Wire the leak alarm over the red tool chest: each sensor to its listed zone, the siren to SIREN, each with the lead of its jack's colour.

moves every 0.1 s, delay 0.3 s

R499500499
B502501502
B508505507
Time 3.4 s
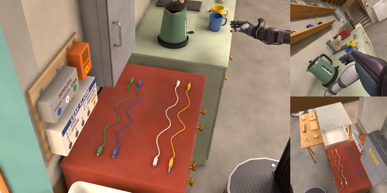C541 R611706621404519519521509597080t513490603i518589604m503590605r489590602l476588586e710688567

B516511515
B524517523
B531522530
B538526536
B543530542
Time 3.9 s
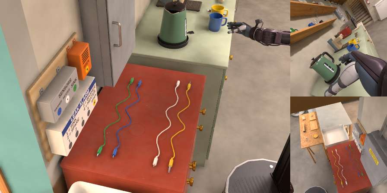C541 R605706616403518516518509598080t513490603i518589604m503590605r489590602l476588586e706689566

B548534547
B553539552
B556541555
B557542557
B559543558
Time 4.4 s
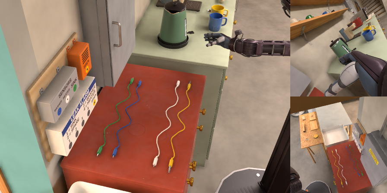C541 R571706584402519501503509600080t513490603i518589604m503590605r489590602l476588586e681689551

B558542557
B556541555
B554539553
B552537550
B546533545
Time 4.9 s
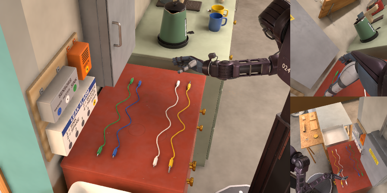C541 R533706532404519481483509598080t513490603i518589604m503590605r489590602l476588586e648688523

B541530541
B535525535
B529520528
B522515521
B514509513
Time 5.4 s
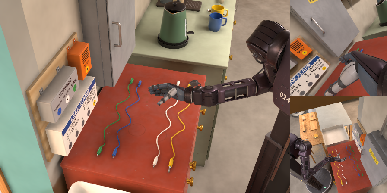C541 R511706485408519465467509594080t513490603i518589604m503590605r489590602l476588586e625689494

hold
hold
hold
hold
hold
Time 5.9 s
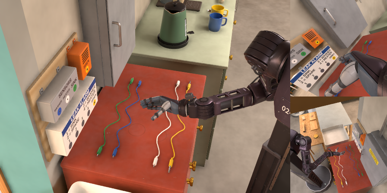C541 R506706468410519461461509592080t513490603i518589604m503590605r489590602l476588586e618689482

hold
hold
hold
hold
R499499498
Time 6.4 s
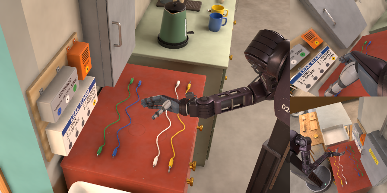C541 R506706469410519460461509592080t513490603i518589604m503590605r489590602l476588586e618688482

R496496494501497502500
R489492487502493506500e491503502
R482488479503488510500e484505504
R476484469505482512500e477507506
R473484460507476512500e470507507
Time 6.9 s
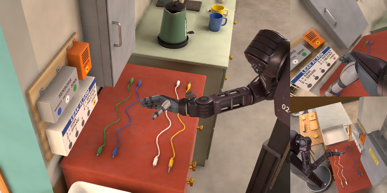C541 R505705468411517458459508591080t513490603i518589604m503590605r489590602l476588586e618689482

R473487451509470511500e464507508
R475496448512467507500e460505508
R476506448515466501500e456504508
R477518455519469494500e453501507
R477528468523474489500e452498507
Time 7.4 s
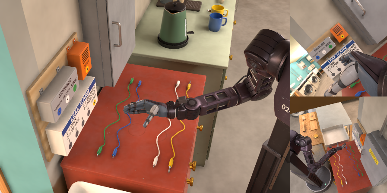C541 R494698449430507429428488569080t513490603i518589604m503590605r489590602l476588586e605692485

R475536485527481484500e453494507
R473538502529488481500e454492505
R471534518529497480500e458491504
R471527529528505482500e463490503
R473518535525510486500e469490502
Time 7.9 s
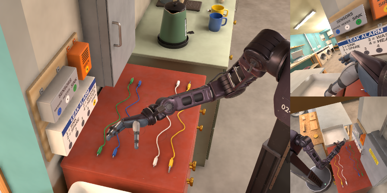C541 R483711433471544415404485525080t513490603i518589604m503590605r489590602l476588586e583692488

R477510535521511489500e475490502
R482505530515510493500e481492501
R489502519510507496500e488495501
R495500509505504498500
hold
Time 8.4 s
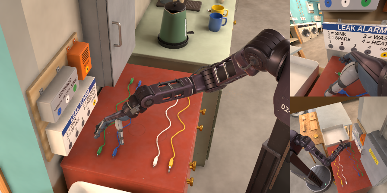C541 R470723449481580443405500531080t513490603i518589604m503590605r489590602l476588586e565687489

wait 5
R501499498
hold
hold
R501500499
hold
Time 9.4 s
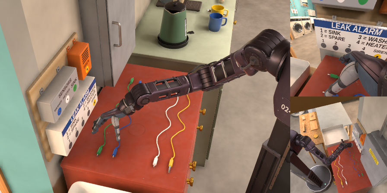C541 R468723453481584449407500536080t513490603i518589604m503590605r489590602l476588586e562686489

hold
Rm500498500
Ri498500500m500483498r500489501l500497502
Ri496500500m500460486r500467495l501480506
Ri496500500m501453466r501449473l505453495
Ri497500500m502467462r502457459l506449471
Rm502486472r502479460l504468461
Rm501497488r501495481l501491472
Rm500499496l500500487
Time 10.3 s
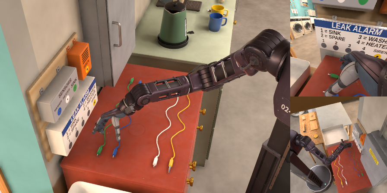C541 R468723453481584449407500536067t513490603i514589604m504550591r490555596l478564592e563686489

Rt500502501i500498501r500500497l500501495
R498506500t500509500i500491499
R494515501t500512496i500489496
R490524501t500512494i500487490
R489529501i500489488
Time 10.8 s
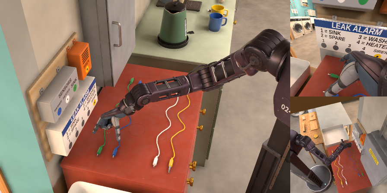C541 R468723453481584449407500536060t513490603i513589604m505536563r492533558l482532551e563686489

R489528502i500490491
R490524502i501490496
R493519501t499495490i501492499
R495514501t499501487
R497508501t500509491i500497500
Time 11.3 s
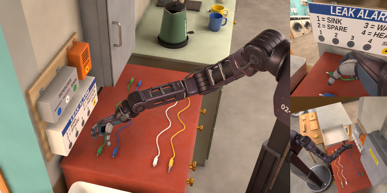C541 R463735454481584449407501536030t514510606i513568593m505536563r492534556l482533550e558687485

R499503500t500510495
Rt501509498
Rt500503499i501495498m500500499r500500499l501500499
Rt499495500i500500499l501500500
R501501498t500502499i500495500
